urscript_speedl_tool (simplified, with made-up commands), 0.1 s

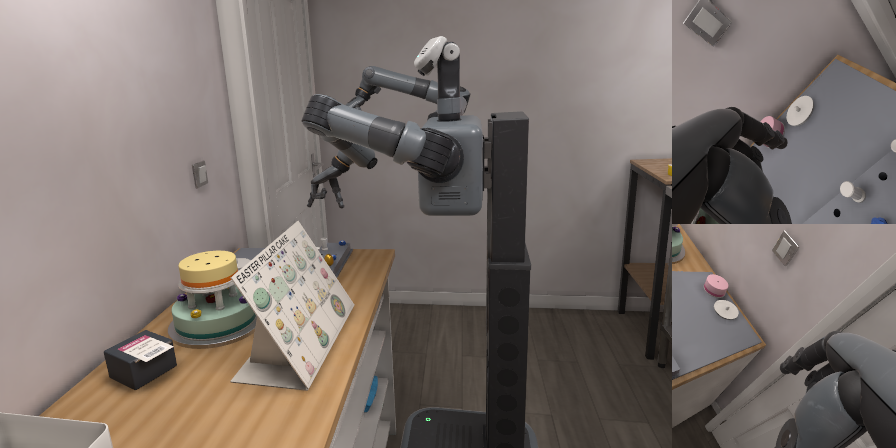R 44 237 2081, 1 100 0, -98 1 -18, 70, tips 17 -13 122, 29 103 125, 6 43 75, -13 40 66. L -73 431 1684, -7 99 -14, 97 4 -25, 70, tips 16 12 122, 29 -104 124, 6 -44 75, -13 -40 67. Base. Camera 671, -2 29 96, 100 8 0

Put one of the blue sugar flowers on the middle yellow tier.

right: speedl(in_tool([0.000, 0.000, 0.000, 0.00, 0.00, 0.00]), a=5)
right: rq_move(69)
right: set_thumb([0.000, 0.000, 0.000])
right: set_index([0.000, 0.000, 0.000])
right: set_middle([0.000, 0.000, 0.000])
right: set_ring([0.000, 0.000, 0.000])
left: speedl(in_tool([0.011, 0.010, -0.002, 0.11, -0.02, 0.02]), a=5)
left: rq_move(70)
left: set_thumb([0.000, 0.000, 0.000])
left: set_index([0.000, 0.000, 0.000])
left: set_middle([0.000, 0.000, 0.000])
left: set_ring([0.000, 0.000, 0.000])
set_base([0.000, 0.000, 0.00])
